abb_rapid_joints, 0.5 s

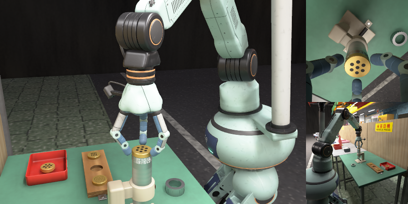R joints -50 29 85 -7 60 -149, 347 419 217, -1 0 -100, -93 -38 1, 49, tips 0 -32 145, 28 17 145, -28 16 145. Torso joints 261. Base. Camera 370 971 498, -8 -95 -30, -100 8 1
MoveAbsJ [-50.0,29.5,85.1,-7.3,60.4,-148.8], vmax, fine, tool0;
g_MoveTo 49.2;
Set_thumb [0.0,-32.5,145.2];
Set_index [28.5,16.5,145.3];
Set_middle [-28.1,16.2,145.2];
Set_torso [261.5];
Set_base [0.0,0.0,0.0];

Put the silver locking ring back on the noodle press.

MoveAbsJ [-50.1,15.5,107.1,-9.8,43.2,-149.0], vmax, fine, tool0;
g_MoveTo 67.5;
Set_thumb [0.0,-42.2,145.9];
Set_index [36.3,20.8,146.1];
Set_middle [-36.0,21.3,146.0];
Set_base [-0.1,0.0,0.0];
